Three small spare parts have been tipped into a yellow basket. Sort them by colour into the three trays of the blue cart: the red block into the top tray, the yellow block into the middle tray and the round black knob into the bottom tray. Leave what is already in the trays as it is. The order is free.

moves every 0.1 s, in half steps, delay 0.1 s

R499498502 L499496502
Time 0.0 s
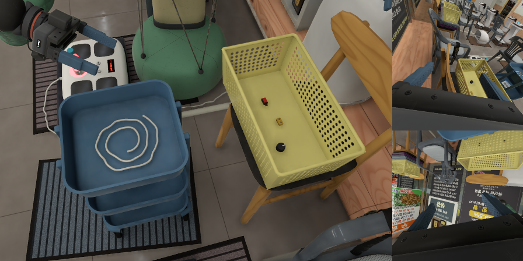C560 R451628368591534475512536593110e352694460 L643644426490543410401492507110e657547579

R506500505497500503500
R520504511492500506494
R539510519486502514500
R557516529481502520494
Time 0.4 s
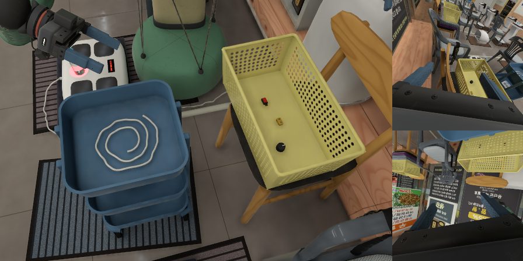C560 R454629369589536474510540591104e352693460 L643644426490543410401491507110e657547579

R576518537480502528500
R591516544483504530494
R598510547487506531500
R601504550493506531495
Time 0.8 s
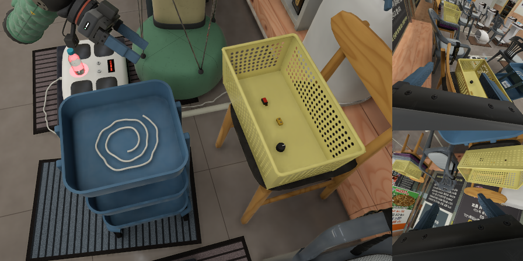C560 R471633377580550466503553585092e354690456 L643644426490543410401491507110e657547579

R602498553497506529500
R602498553498508527495
R603500554498508527500 L497496503
R603502554498506524494
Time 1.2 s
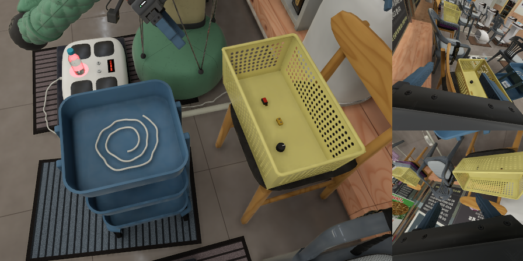C560 R493634387566564461496555584082e367683442 L643644426490543410401491507110e656547579

R605506555497504523500
R605512555492502525494
R602522553487498525500
R601532550483490527495e593464460
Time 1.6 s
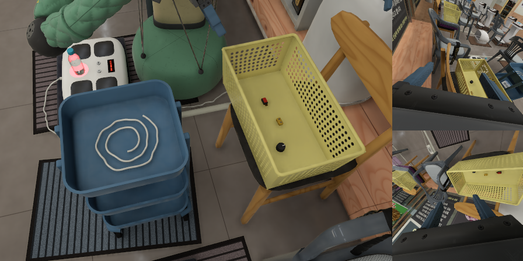C560 R516636398552573456488557581070e387676430 L643644426490543410401491507110e656547579

R594542546480484530500e582462466
R588550544479478535495e581462471
R579560539478472536500e569466476
R567568532477468538496e551468479
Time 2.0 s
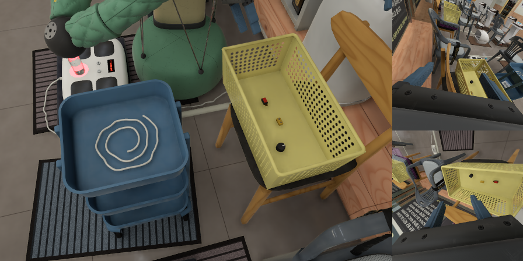C560 R536646407540577451465562570060e404668422 L643644426490543410401491507110e656546579

R554576526478462539500e541470485
R545582524481460542496e535470485
R537586518487458541500e531472487
R531586515488456540500e529476490
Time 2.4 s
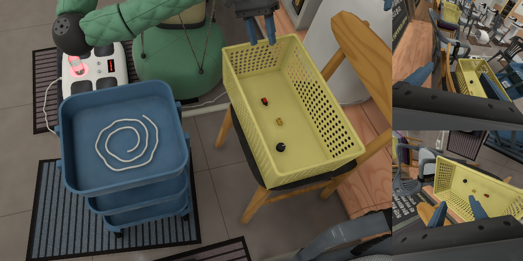C560 R547663412530580449431556546052e413661418 L643644426490543410401492507110e656546579

R525586513492456538500e526482493
R521596512497454539495e525486495
R518600512499452538500e527490496
R515604513504452537500e530496499
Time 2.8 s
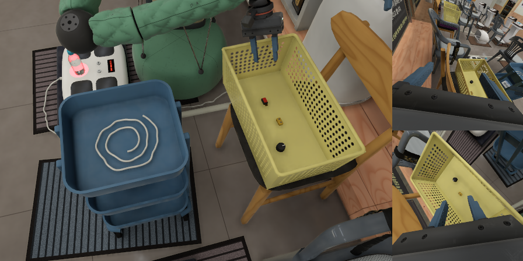C560 R553683414523586454407534517047e417656416 L643644426490543410401491507110e656546579

R517608514508452535500e533504501
R517610511511456530500e535512505
R520610517515462526500e542520509
R525612520518468522497e548530514
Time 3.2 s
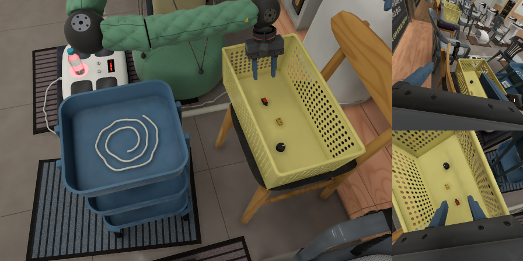C560 R557707416515593465402510486047e423656416 L643644426490543410401491507110e656546579

R527604524517476517500e550538518
R528592523515482513500e550540521
R522576518514488509500e543536520
R519562518512492507500
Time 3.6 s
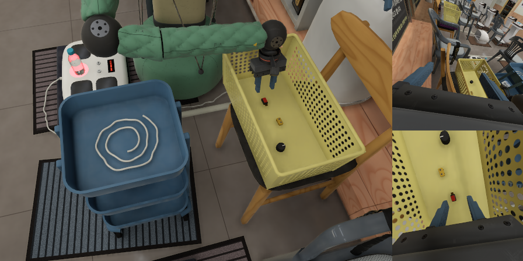C560 R563728420508597479405501470044e432663419 L643644426490543410401491507110e656546578

R513544513509494505500
R510528510506496502500
R505514504
hold
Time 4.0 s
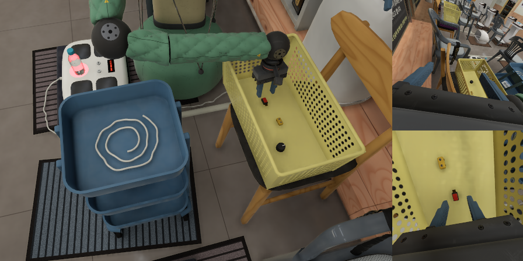C560 R565737423505599485406500467044e437668422 L643644426490543410401491507110e656546578

R499498502500500500500
hold
hold
hold
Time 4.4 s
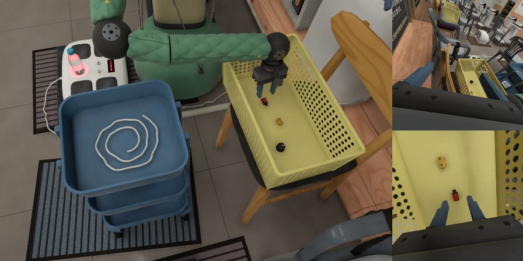C560 R565738423505599485406500467044e437668422 L643644426490543410401491507110e656546578

R499496502
R497494503
hold
R499494502
hold
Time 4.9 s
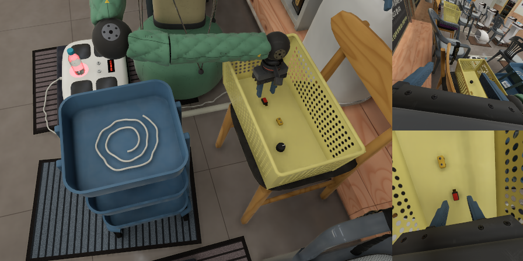C560 R565737423505599485406500467044e437668422 L643644426490543410401491507110e656546578

hold
R501510498
R505522497
R508536496500498500500
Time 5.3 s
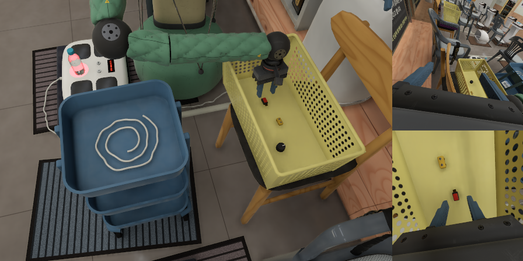C560 R565738423505599485406500467044e437669423 L643644426490543410401491507110e656546578

R508542496e520518511
R504542498e517516511
R500536500
R499526502
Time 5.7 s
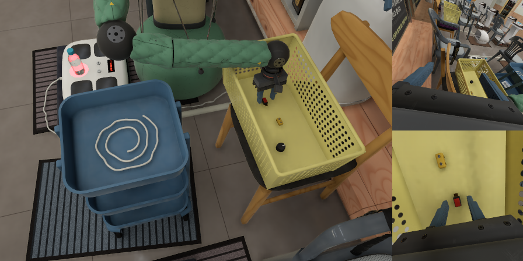C560 R567747422505599485406500466044e440672424 L643644426490543410401491507110e656546578

R499516502
R500506500
hold
R497500500
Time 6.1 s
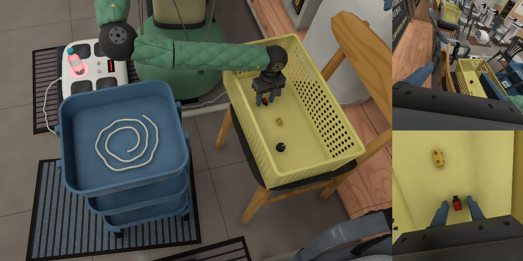C560 R567751422505599485406500466044e440674426 L643644426490543410401491507110e656546578

hold
R497500500500500500467
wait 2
R499500502
hold
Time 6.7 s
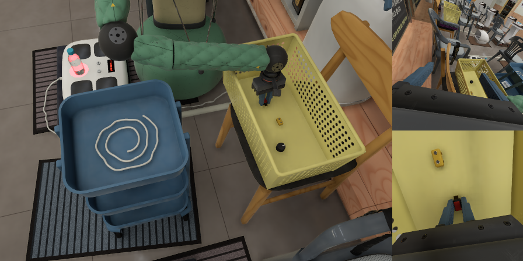C560 R567751422505599485406500466016e440674426 L643644426490543410401491507110e656546578

hold
R499500502500500500493
hold
R499500502500500500504
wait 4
R499484502
R499466502
R496442499
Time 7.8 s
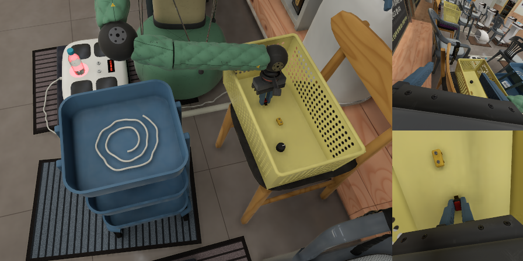C560 R567749422505599485406500466016e440674426 L643644426490543410401491507110e656546578

R491426498498500499500e495464481
R482416490494500498500
R476412482491500498500
R468410476490500497500
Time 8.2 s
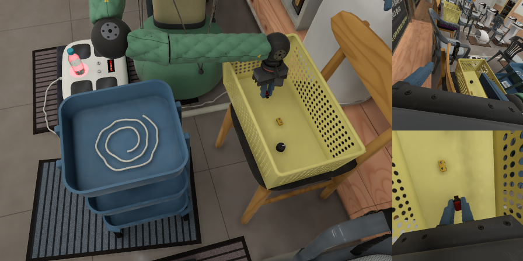C560 R565735420506598483406500466016e437667422 L643644426490543410401491507110e656546579

R465414474488500495500
R461412468487502494500e461452478
R460412467484502494500e461448478
R455412466481504495500e458450481
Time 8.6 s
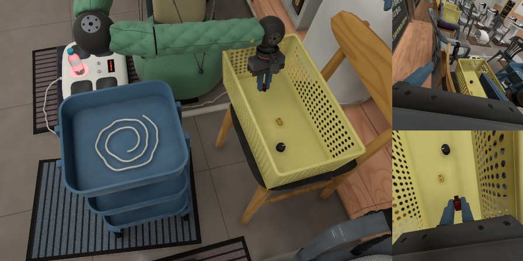C560 R557716414510596474406500467016e428658417 L643644426490543410401491507110e656546579

R450412464481504495500e451450483
R442420457479504493500
R433424453478506492500
R425436449477506494500
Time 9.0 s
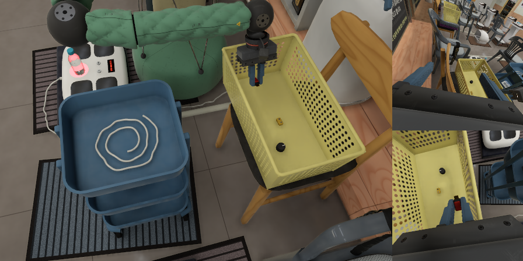C560 R546699406513591460405500469016e416647413 L643644426490543410401491507110e656546579

R419444447477504494500e423462499
R413454442477504497500e418464502
R410464439480504496500e416472508
R407478439481504498500e413484514
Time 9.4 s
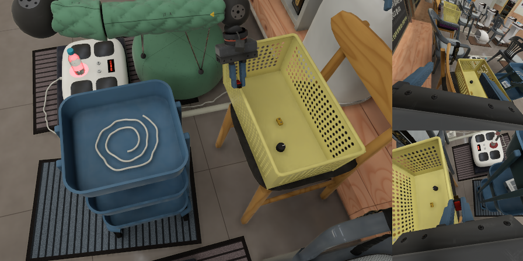C560 R529689394514582445404499472016e398639413 L643644426490543410401491507110e656546579

R407484439483502499500e412486519
R403492438486500499500e410492524
R405494440488500498500e413492527
R405496440490500500500e417488528
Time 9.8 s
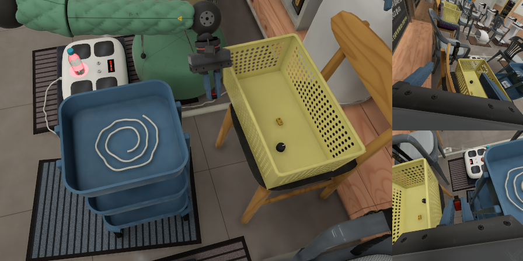C560 R510686381515576437404497474016e378635417 L643644426490543410401491507110e656546579

R406492438493500499500e421488531
R404494437496500499500e424488533
R406494438e425488534
R407496439501500498500e434488533
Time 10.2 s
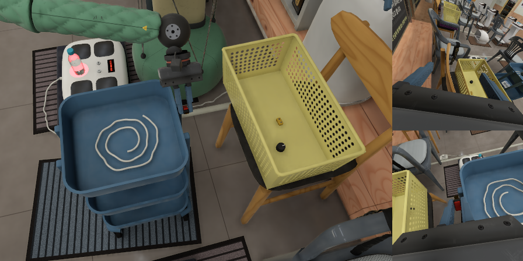C560 R490686368516573433404496474016e360632424 L643644426490543410401491507110e656547579

R407498439504500501500e441486531
R409500438507500501500e447484529
R409504438510500500500e458486525
R406510438514502501500e463488524
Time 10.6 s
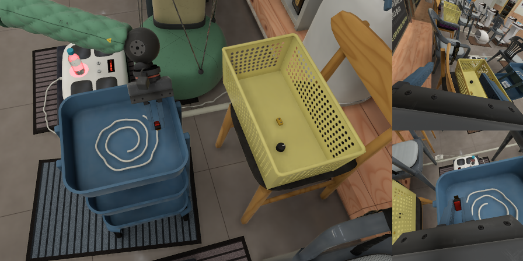C560 R471686355516575436404497473016e346629432 L643644426490543410401491507110e656547579

R409514441517502501500e472490518
R412520440519502502500e484488510
R412524440522502505500
R412530440523502506500
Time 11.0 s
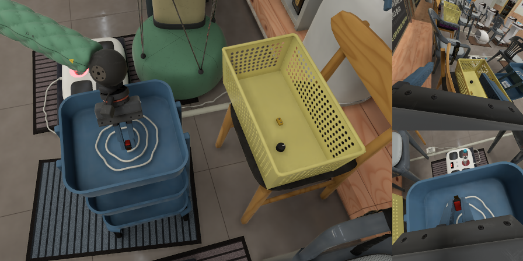C560 R452690342514583446403499474016e338626437 L643644426490543410401491507110e657547579

R421538445523502503500
R434552451520502504500
R455562460515500504500e527520483
R480562474e531524481
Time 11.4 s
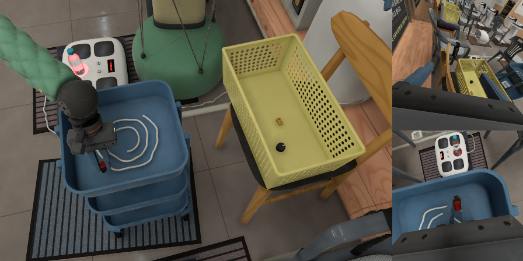C560 R437700330511591460403501475016e339626437 L643644426490543410401492507110e657547579

R494552482e524524486
R499540492
R501524496500500500514
R501508498
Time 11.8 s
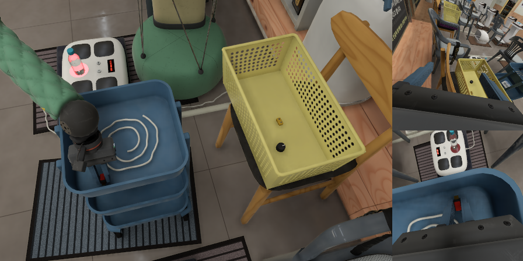C560 R436711327510592462403500475016e342631435 L643644426490543410401491507110e656548579

hold
hold
hold
hold
R495484506
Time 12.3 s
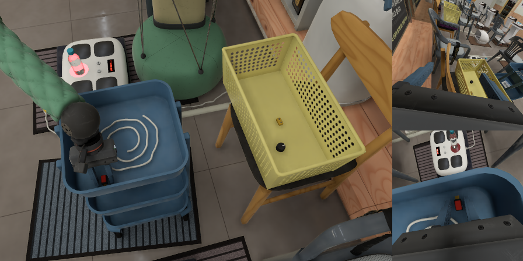C560 R436711327510592462403500475030e343631434 L643644426490543410401491507110e656548579

R495466512
R496444517498502499500
R502434523498500499503
R518436528496500499500e494474501
